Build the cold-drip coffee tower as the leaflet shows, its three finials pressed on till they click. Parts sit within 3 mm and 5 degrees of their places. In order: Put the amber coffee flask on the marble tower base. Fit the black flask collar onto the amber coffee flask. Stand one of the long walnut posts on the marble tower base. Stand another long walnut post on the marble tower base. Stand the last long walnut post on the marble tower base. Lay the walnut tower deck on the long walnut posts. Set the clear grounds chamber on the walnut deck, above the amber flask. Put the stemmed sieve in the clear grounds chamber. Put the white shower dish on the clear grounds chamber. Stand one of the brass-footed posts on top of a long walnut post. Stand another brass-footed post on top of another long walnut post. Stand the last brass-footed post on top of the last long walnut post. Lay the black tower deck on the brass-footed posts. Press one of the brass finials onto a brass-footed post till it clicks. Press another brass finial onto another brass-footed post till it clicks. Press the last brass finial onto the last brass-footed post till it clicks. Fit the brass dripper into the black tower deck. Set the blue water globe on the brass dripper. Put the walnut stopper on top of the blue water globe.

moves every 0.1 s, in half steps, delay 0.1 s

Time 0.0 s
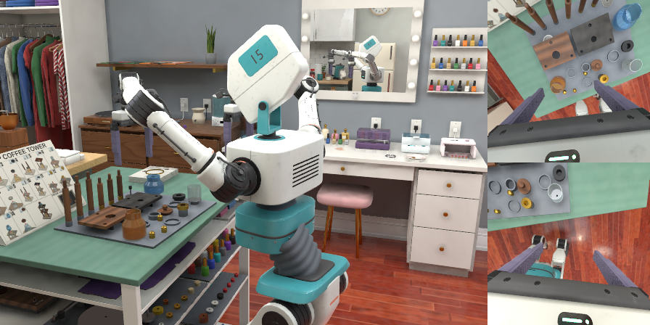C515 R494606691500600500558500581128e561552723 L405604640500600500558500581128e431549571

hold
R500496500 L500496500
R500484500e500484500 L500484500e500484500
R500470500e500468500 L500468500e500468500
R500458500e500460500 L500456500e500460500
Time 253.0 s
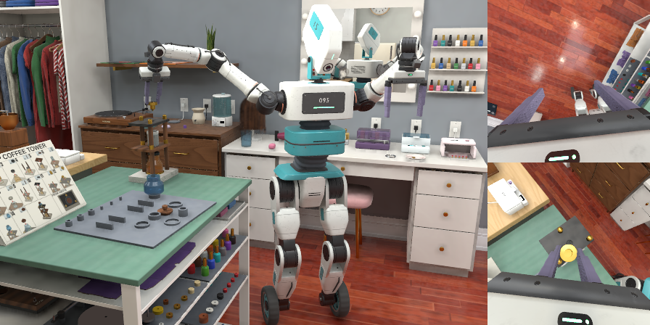C515 R393574791481590539590500544041e466527807 L655577703500600500402500480128e683522772

R491546524502510499500
R497536510501504502500
R499522503e502500506
R501510502500500500500
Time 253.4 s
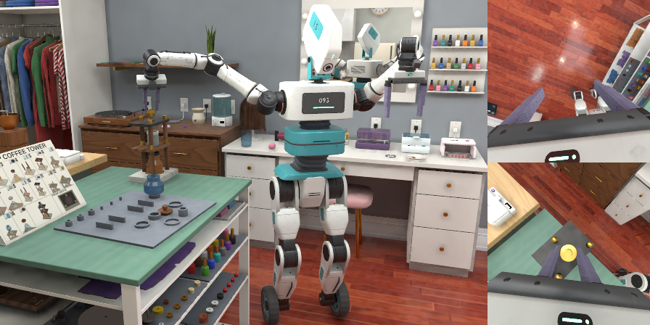C515 R389584800487590541595500531041e464532809 L655577703500600500402500480128e683522772

hold
hold
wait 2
R501500497
R501500497503500501500
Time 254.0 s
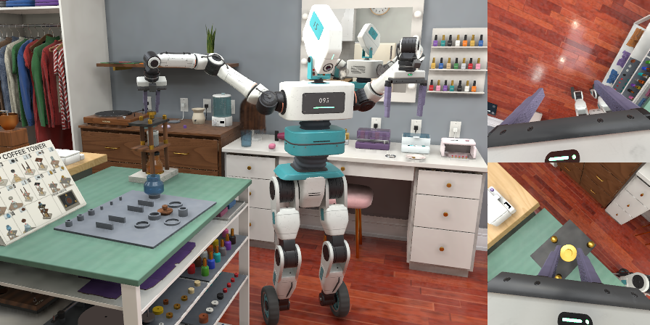C515 R389585800487590541595500531040e464531809 L655577703500600500402500480128e683522772

R502502499
R500506500
R500510500
R500512500
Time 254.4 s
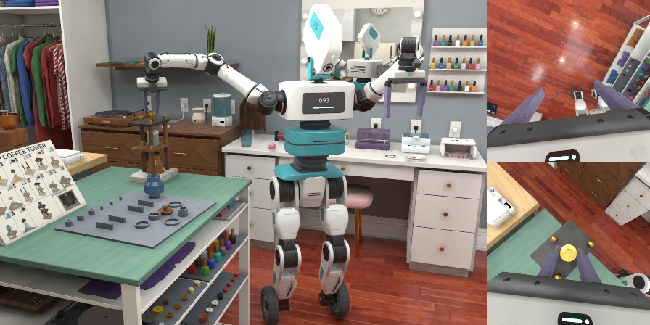C515 R390586800486589542595500531040e464531809 L655577703500600500402500480128e683522772

R500514500
R500518500
R500520500
R502520499
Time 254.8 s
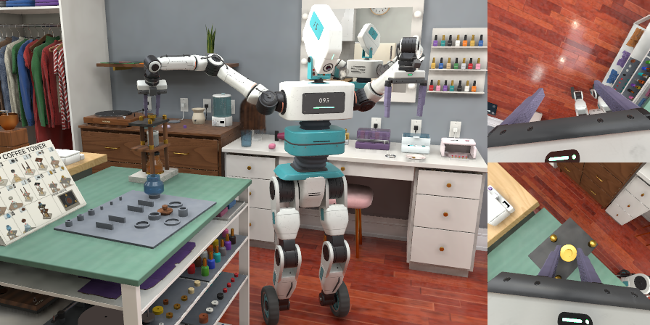C515 R389590800486589542595500531040e463532810 L655577703500600500402500480128e683522772

R502514499
R500508500
hold
hold
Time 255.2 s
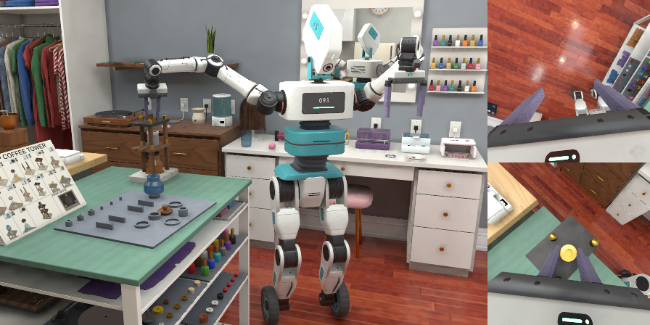C515 R390593800486589542595500531040e463533811 L655577703500600500402500480128e683522772

hold
R500502500500500500514
hold
hold
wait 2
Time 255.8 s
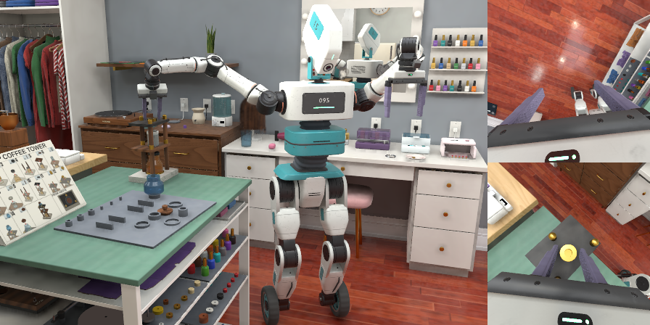C515 R390593800486589542595500531054e463533811 L655577703500600500402500480128e683522772

hold
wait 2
R500484500500500500540
R501466497500500500540
R502450489500498500540
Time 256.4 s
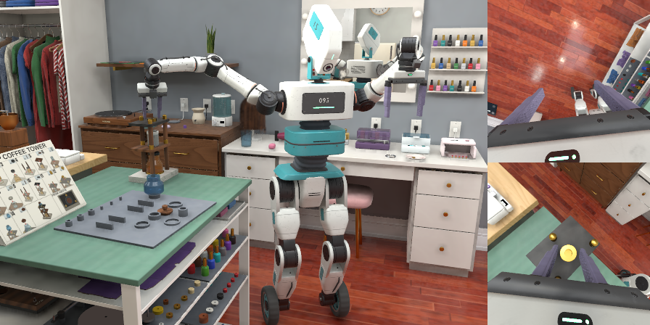C515 R390591800486589542595500531054e463533811 L655577703500600500402500480128e683522772

R503444478497496499540
R507462453495490498540
R511488428492484496540
R513514411492482496527
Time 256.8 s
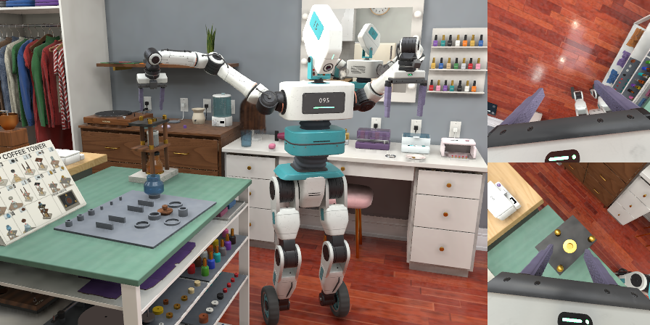C515 R391582792485591539593500536090e464530807 L655577703500600500402500480128e683522772

R513532404490480495500e492504477
R514544406490480495500
R515550408490482495500
R513554411490482495500
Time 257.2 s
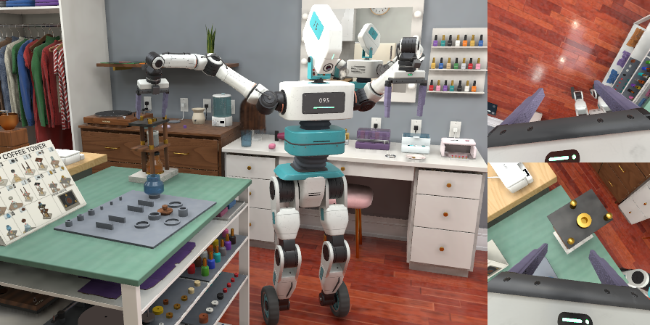C515 R394589771483594530587500550106e462531802 L655577703500600500402500480128e683522772

R512558413490482495500
R514562417492482494500
R514562417492482494500
R514564419492482494500
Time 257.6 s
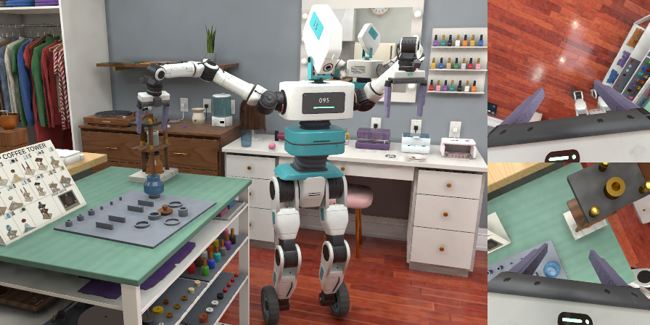C515 R398602752483596522579500561106e458537796 L655577703500600500402500480128e683522772

R513566421492484494500
R514568423492484494500
R512570426494484494500e486540458
R512570430494484494500
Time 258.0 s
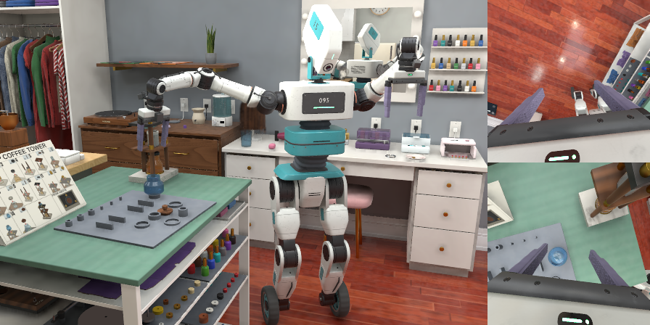C515 R401617735486598515570500571106e454546788 L655577703500600500402500480128e683522772

R510570437494486496500
R509560452495490498500
R506548468497494499500
R502534482497496499500
